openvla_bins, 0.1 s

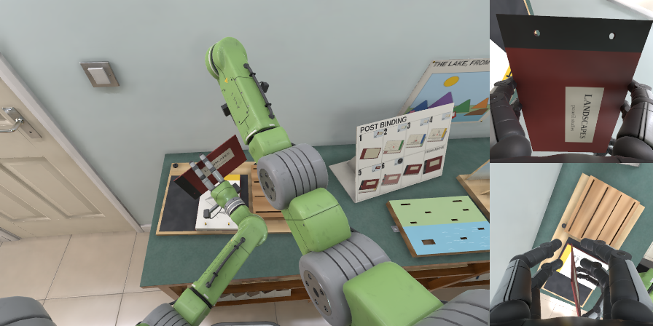R 12 -108 740, 21 50 84, 49 69 -53, 28, tips 19 -22 146, 18 22 147, -18 22 147, -18 -22 146. L -126 30 781, -59 -62 52, -24 -48 -84, 126, tips 18 85 139, 18 -83 139, -18 -83 139, -18 85 138. Base. Camera 796, 0 -63 -78

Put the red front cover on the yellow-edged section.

130 130 136 131 140 154 57 128 128 128 128 128 128 128 128 128 128 128 128 127 131 128 120 132 119 255 128 128 128 128 128 128 128 128 128 128 128 128 128 128 128
